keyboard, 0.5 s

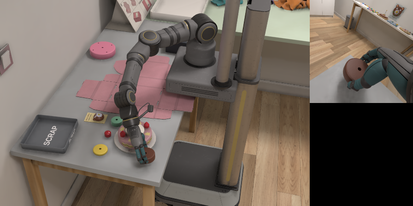R -22 1060 1033, 35 94 0, -1 1 -100, 59, tips 13 4 105, 18 75 105, 3 75 105. Base. Camera 1120, 1 62 78, 100 -1 0

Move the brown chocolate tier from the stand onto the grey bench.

> d1 f6 s2 x16 index 0 -1 0 middle 0 -1 0
